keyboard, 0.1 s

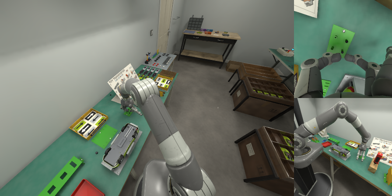R -172 770 581, 2 100 -1, 99 -2 -16, 8, tips 0 -17 158, 30 124 157, 0 14 160, -30 125 157. Base. Camera 812, 0 71 70, 100 0 0

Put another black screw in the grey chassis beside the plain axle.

> f6
